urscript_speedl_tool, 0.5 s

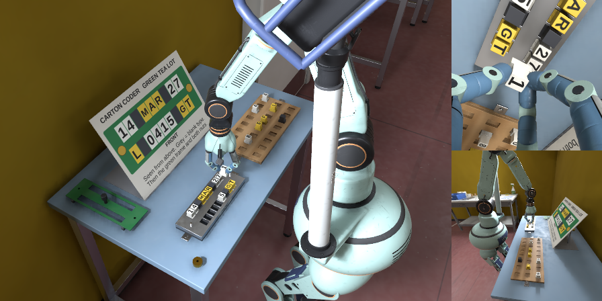R -16 959 889, 1 100 1, -86 0 51, 11, tips 0 -25 147, 6 4 146, -6 4 146. Base. Camera 1049, 0 71 71, 100 0 0

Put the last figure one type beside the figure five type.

speedl(in_tool([0.146, -0.051, 0.026, 0.00, 0.00, 0.00]), a=5)
rq_move(255)
set_thumb([0.000, 0.000, 0.000])
set_index([0.000, 0.000, 0.000])
set_middle([0.000, 0.000, 0.000])
set_base([0.000, 0.000, 0.000])
